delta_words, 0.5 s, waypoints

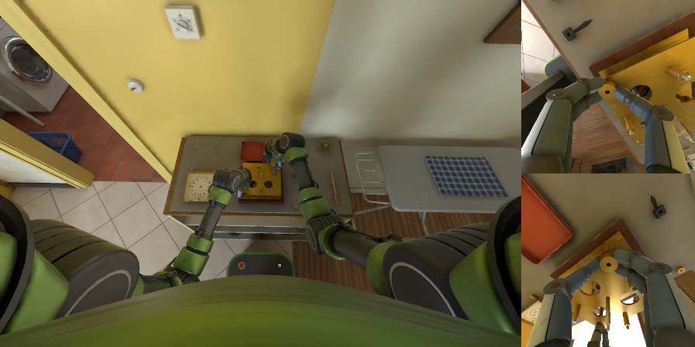R 59 836 477, 1 100 -1, 84 -1 -55, 19, tips 0 -19 146, 12 17 147, -12 16 147. L -75 836 341, 0 100 -1, 55 0 84, 15, tips 0 18 144, 12 -14 146, -12 -14 146. Base. Head 0 63. Camera 953, 0 89 45, 100 0 0

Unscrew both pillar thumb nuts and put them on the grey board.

R left 1 near 1 ccw 41 close 18t500518492i500485493m500486494 L right 1 up 1 away 1 tipaway 0 close 14t500481492i500516493m500515494 B500500500
